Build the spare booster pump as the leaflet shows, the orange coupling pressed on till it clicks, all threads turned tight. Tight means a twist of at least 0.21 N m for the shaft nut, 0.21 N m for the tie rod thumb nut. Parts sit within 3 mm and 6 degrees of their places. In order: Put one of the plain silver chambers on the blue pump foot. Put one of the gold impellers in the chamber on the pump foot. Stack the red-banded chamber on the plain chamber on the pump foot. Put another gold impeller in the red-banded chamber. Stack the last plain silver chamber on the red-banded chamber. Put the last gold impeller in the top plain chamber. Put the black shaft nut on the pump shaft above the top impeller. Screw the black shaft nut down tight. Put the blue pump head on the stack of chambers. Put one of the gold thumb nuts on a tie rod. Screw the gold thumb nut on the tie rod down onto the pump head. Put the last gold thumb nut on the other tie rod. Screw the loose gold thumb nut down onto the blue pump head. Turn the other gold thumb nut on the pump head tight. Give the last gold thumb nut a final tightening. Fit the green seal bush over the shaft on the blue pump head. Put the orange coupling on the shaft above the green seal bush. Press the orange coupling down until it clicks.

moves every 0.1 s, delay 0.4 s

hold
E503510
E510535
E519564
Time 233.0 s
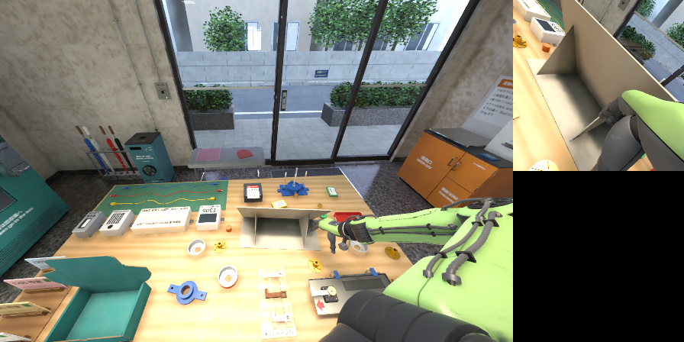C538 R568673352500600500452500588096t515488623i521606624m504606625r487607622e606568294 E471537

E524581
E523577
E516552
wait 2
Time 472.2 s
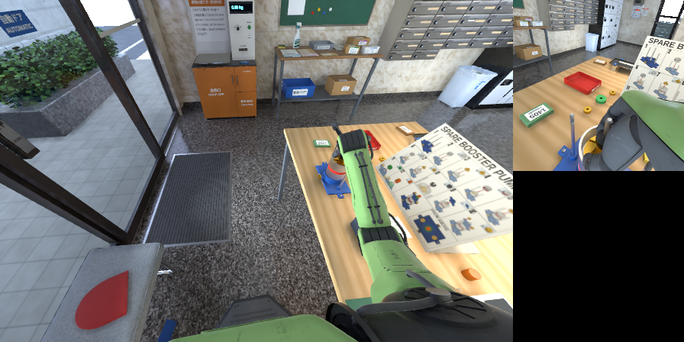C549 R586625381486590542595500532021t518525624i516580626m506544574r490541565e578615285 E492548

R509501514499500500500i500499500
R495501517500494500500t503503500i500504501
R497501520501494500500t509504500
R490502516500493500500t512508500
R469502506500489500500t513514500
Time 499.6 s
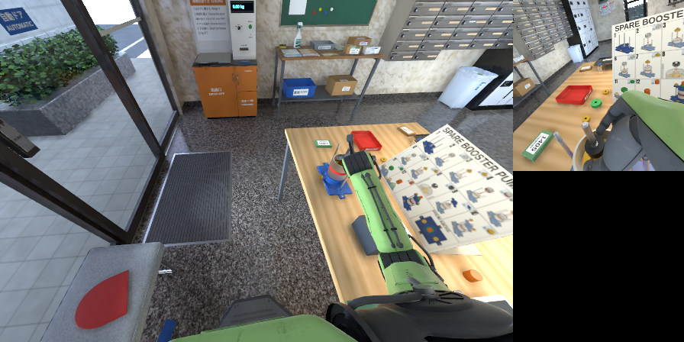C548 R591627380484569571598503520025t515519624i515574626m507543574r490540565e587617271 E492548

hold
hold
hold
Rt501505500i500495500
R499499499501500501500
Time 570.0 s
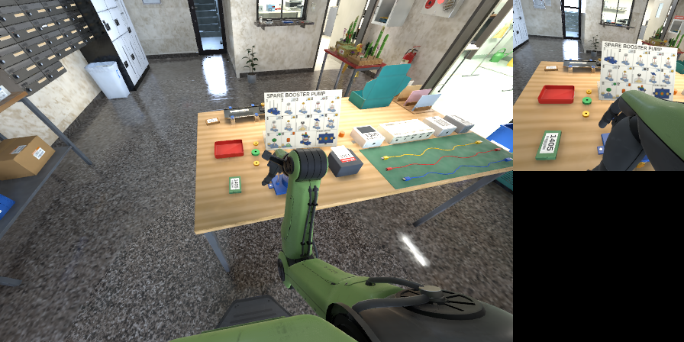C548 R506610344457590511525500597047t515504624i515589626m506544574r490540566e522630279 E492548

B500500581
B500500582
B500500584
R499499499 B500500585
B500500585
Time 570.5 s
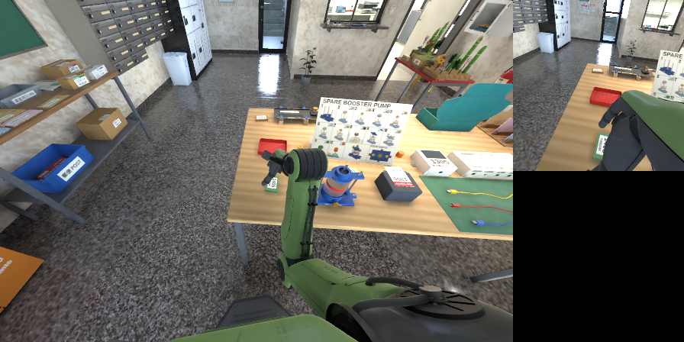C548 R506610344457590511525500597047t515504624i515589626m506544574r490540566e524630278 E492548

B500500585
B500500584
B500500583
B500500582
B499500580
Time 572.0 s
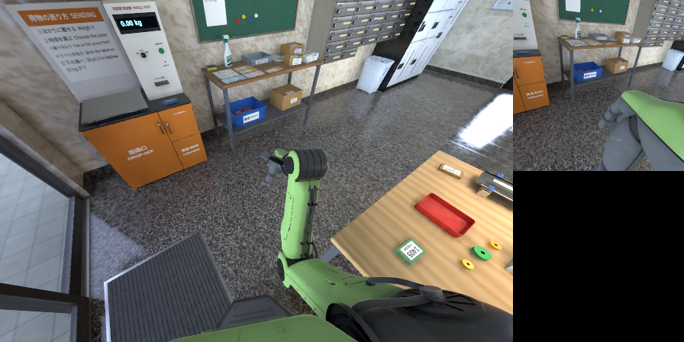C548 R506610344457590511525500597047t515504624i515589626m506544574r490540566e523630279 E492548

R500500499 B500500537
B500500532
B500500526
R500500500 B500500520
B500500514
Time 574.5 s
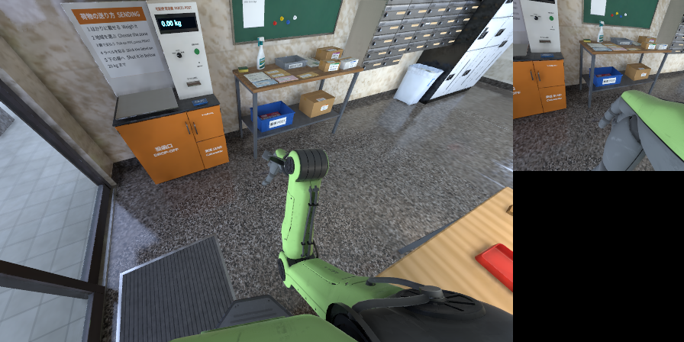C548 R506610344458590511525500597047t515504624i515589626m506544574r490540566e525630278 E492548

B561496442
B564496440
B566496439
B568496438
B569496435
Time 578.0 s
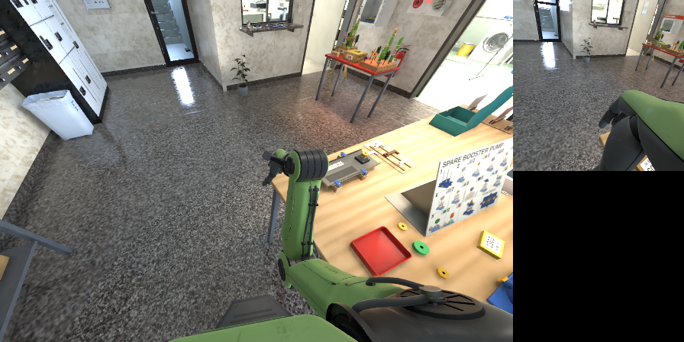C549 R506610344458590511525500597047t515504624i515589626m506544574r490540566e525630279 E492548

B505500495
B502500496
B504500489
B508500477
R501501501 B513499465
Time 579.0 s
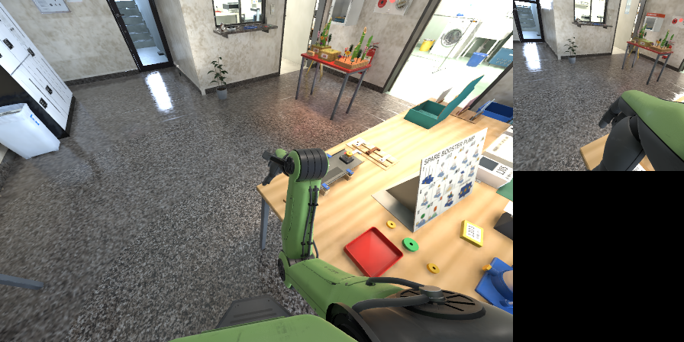C548 R506610344458590511525500597047t515504624i515589626m506544574r490540566e526630279 E492548

B529498428
B529498427
B529498428
B527498431
B525498436
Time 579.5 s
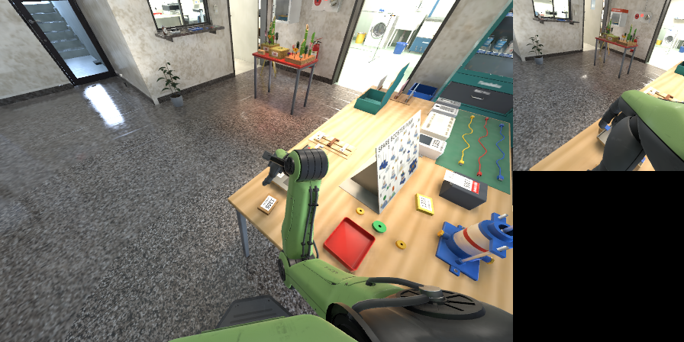C548 R507610344458590511525500597047t515504624i515589626m506544574r490540566e526630279 E492548

B522499444
R500500499 B519499453
B514499462
B510499473
B505499484
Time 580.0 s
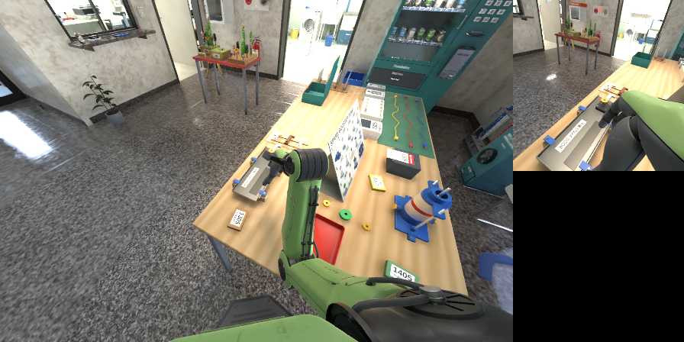C549 R507610344458590511525500597047t515504624i515589626m506544574r490540566e526630279 E492548

R499499499
hold
hold
hold
hold
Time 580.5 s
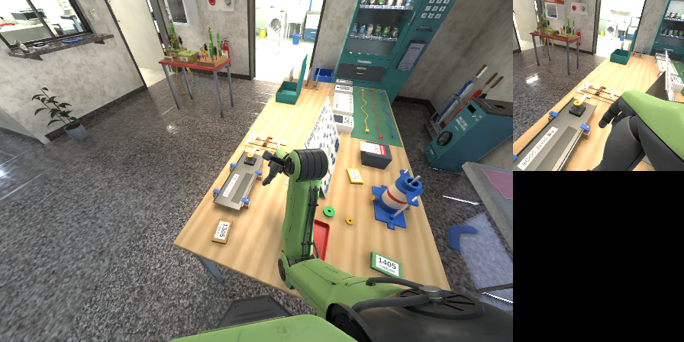C549 R506610344457590511525500597047t515504624i515589626m506544574r490540566e524630278 E492548

hold
hold
hold
B500500504
B498500518
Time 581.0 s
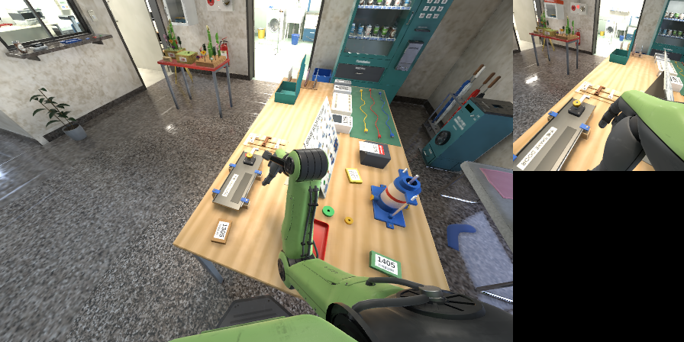C548 R506610344457590511525500597047t515504624i515589626m506544574r490540566e524630278 E492548

B496500536
B495500548
R498500499 B495500549
R499500500500500500500 B496500541
B498500524
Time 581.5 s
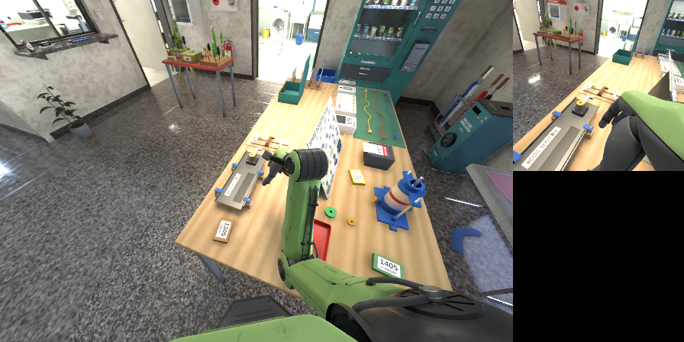C549 R506610344457590511525500597047t515504624i515589626m506544574r490540566e524630278 E492548

hold
R501500500
hold
hold
hold
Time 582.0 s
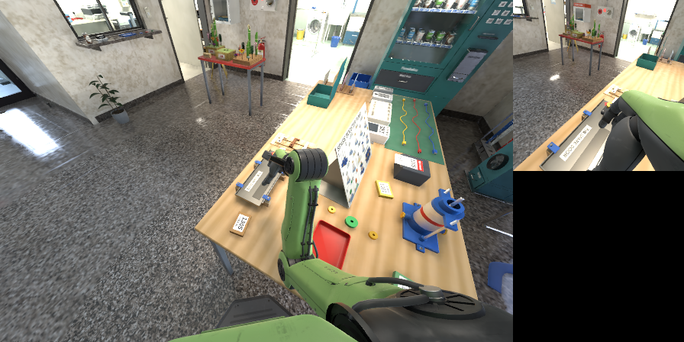C548 R506610344457590511525500597047t515504624i515589626m506544574r490540566e524630278 E492548

R509505499500504500500t500509500i500493500
R519511498500508500500t500512500i500490500
R529518497500512500500i500490500
R536522496500516500500t500504500i500496500
R541524495500517500500i500498500
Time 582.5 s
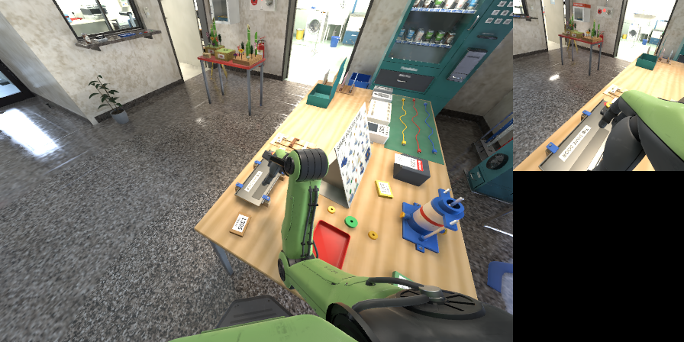C548 R508611344458590512527500596045t515506624i515587626m506544574r490540566e526631277 E492548

R543525495500518500500t500502500i500494499
R544526496500518500500t501511499i501486498m500500498r500500498
R544527496500517500500t500502500i500497500m501500500r500499500
R544527496500516499500t500498500i500505500m500500501r500500501
R544526496500516500500r500500501
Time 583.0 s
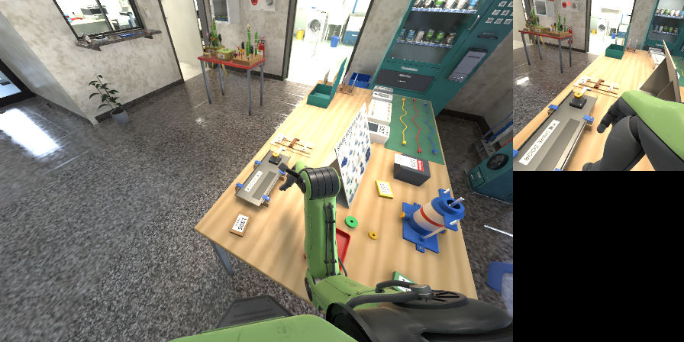C548 R527623342463590523554500584030t515515624i515577626m506544574r490540566e547636265 E492548

R544526496500516500500i500504500
R545526496500515500500
R545526496500515500500
R543525496500514500500
R538524496500511500500
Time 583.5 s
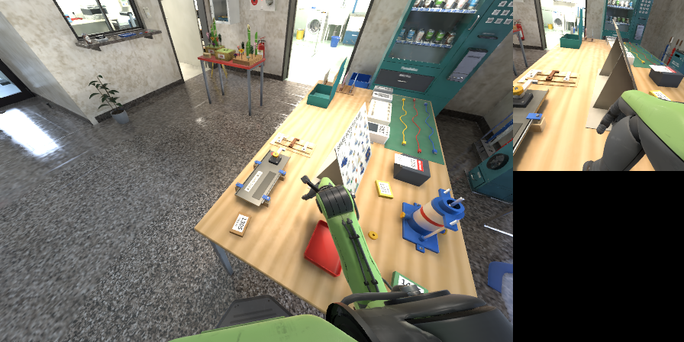C548 R551638341472590534577500564029t515517624i515577625m506543574r490540566e573632250 E492548

R532522497500508499500
R520520499500503500500
R508518500500498500500
R502511500
hold
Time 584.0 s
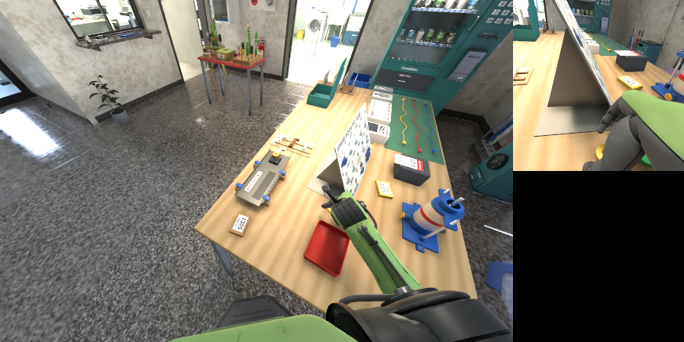C548 R573652339480590539589500545029t515516624i515577625m506544574r490540566e590622242 E492548

hold
R500504499500498500500
R501509499500497500500
R502512498500497500500
R502511498500498500500
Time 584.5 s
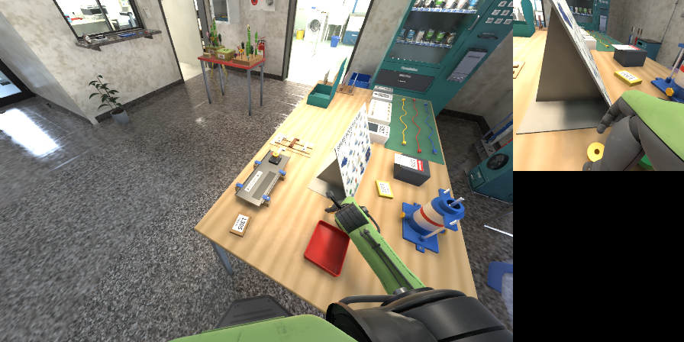C548 R575657339480590539589500546029t515516624i515577625m506544574r490540566e591622240 E492548

R501506499500499500500
hold
hold
Rt500505500i500496500
Rt500506500
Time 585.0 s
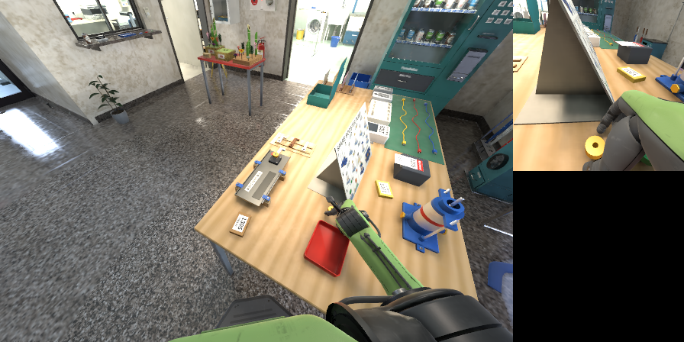C548 R576662338478590538587500550029t515516624i515577625m506544574r490540566e591621238 E492548

Ri500496500
Rt500504500i500496500
Rt500504500i500496500
Ri500496500
Rt500504500i499496500
Rt500504500i499496500
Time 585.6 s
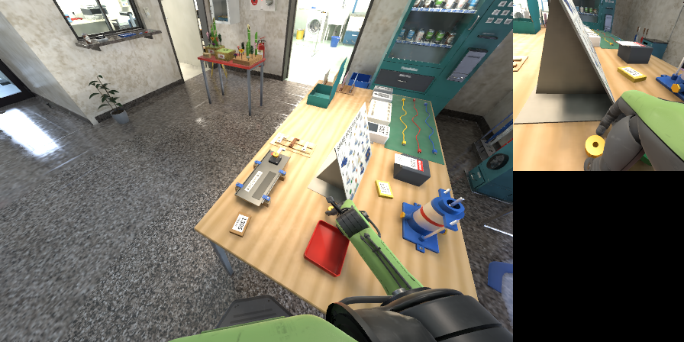C548 R576662338478590538587500550021t515522624i515573625m506543574r490540566e591621238 E492548

Rt500504500i500496500
hold
Rt501510497i502489497m500500498r500500498
Rt502518494i503482494m500500497r500500497
Rt502521493i503479493m500500497r500500497
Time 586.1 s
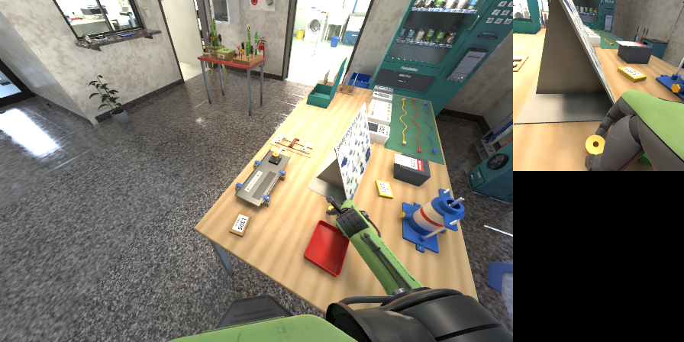C548 R576661338478590538587500550014t515527625i515568626m506543574r490540566e591621238 E492548

Rm500500497r500500497
Rm500500497r500500497
Rm500500497r500500497
Rm500500497r500500497
R500498500
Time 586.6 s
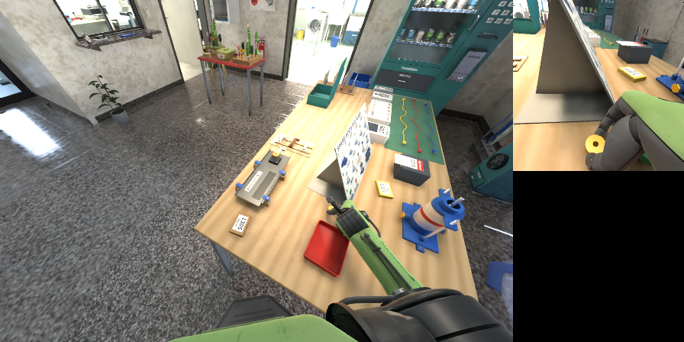C548 R576662338478590538587500550012t515528624i516566625m506544571r490540563e591621237 E492548

R499489500500503500500m500500497r500501497
R499478500500507500500
R499465500500511500500m500500497
R499456500500514500500m500501498r500501499
R499452500500514500500
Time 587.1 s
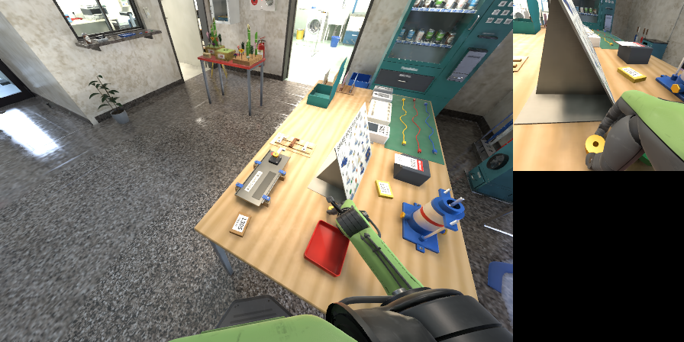C548 R576660338479590538587500549012t515528624i516566625m506544567r490541558e592621238 E492548

R499450499500513500500
R499450499500511499500
R499451500502507498500
R499454500505500495500
R500458499507494492500
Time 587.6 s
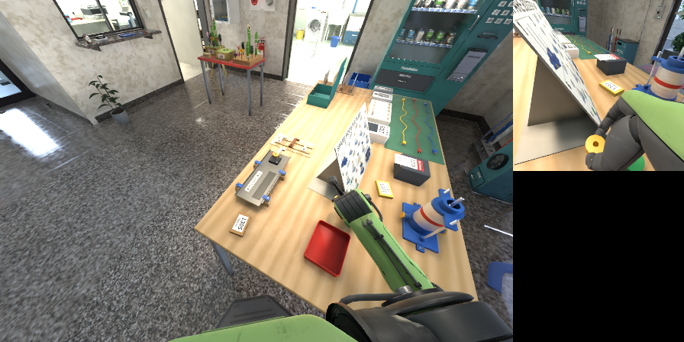C548 R576636338488590543596500527012t515528624i515566625m506545563r490542556e591621251 E492548

R500467498507494493500
R500478498506496495500
R500488500
R499496501501499499500
R499500500
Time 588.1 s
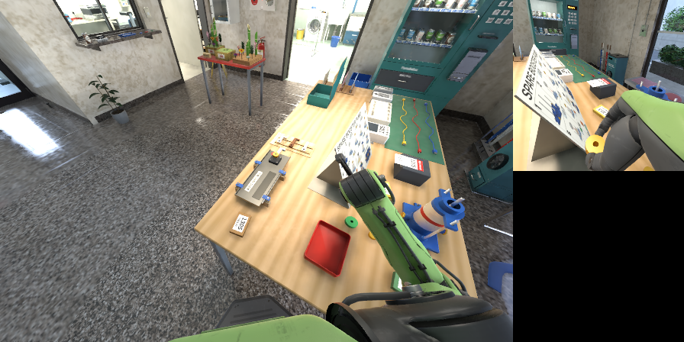C548 R576613338496586551596489526012t515528624i515566625m506545563r490542556e594616261 E492548

hold
B500500499
B500500492
B500500479
B500500464
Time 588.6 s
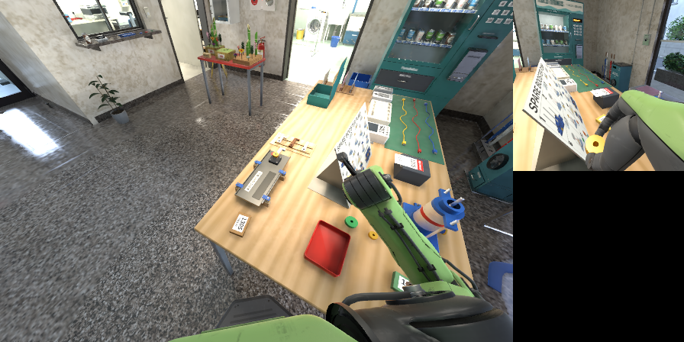C548 R576610338497584554595486528012t515528624i515566625m506545563r490542556e596614261 E492548

R501500499 B500500452
B500500441
B500500434
B500500429
R500499499 B500500428
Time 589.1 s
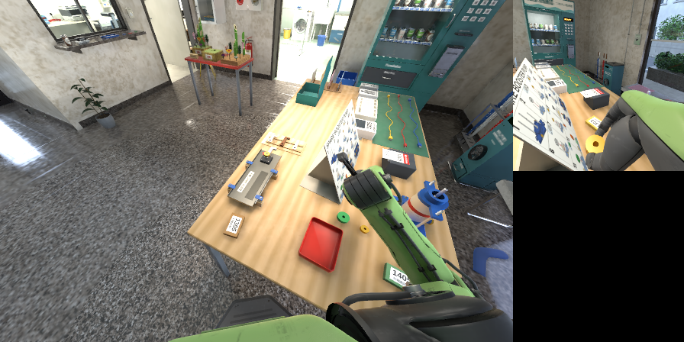C548 R576610338497584554595486528012t515528624i515566625m506545563r490542556e596614260 E492548

B500500428
B500500433
R500500500 B500500440
B499500451
B499500463
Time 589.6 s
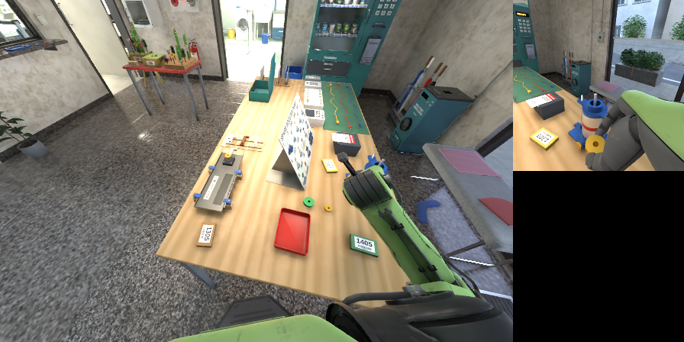C548 R576610338497584554595486528012t515528624i515566625m506545563r490542556e596614260 E492548

B500500477
R499499501 B500500490
hold
hold
hold
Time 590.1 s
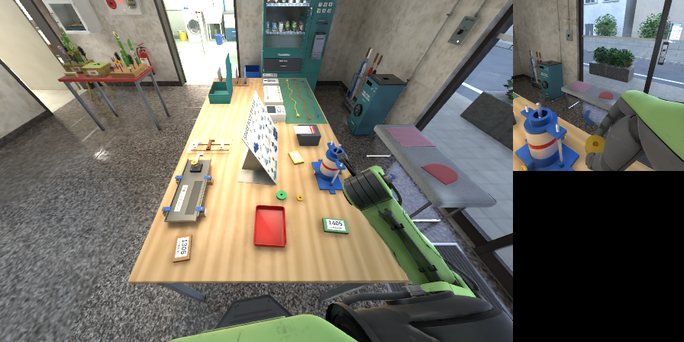C548 R576610338497584554595486528012t515528624i515566625m506545563r490542556e596614261 E492548

hold
hold
R501501509499501501500
R503502520498501502500
R504504531497501503500
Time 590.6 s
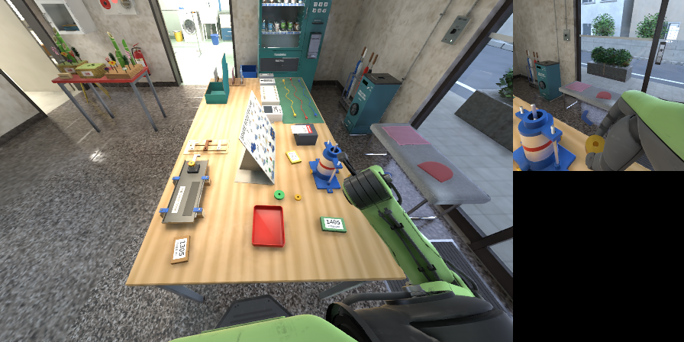C548 R576610338497584554595486528012t515528624i515566625m506545563r490542556e596614261 E492548

R506505538496501503500
R507505542496501504500
R508505543496500504500
R507505541496499504500
R507505537496499503500
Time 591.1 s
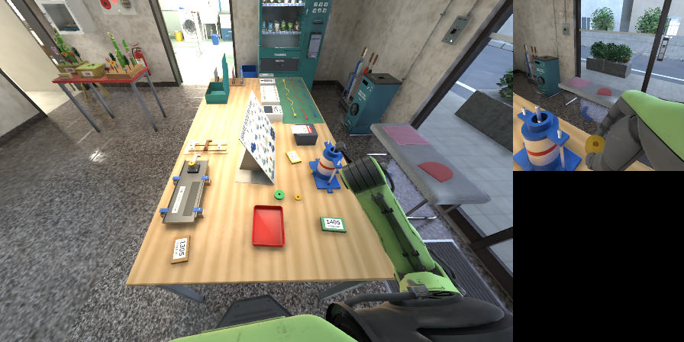C548 R577612350494587549596491527012t515528624i515566625m506545563r490542556e589617270 E492548

R505507526497499502500
R503509514
R502506505500500501500
R501501501
hold
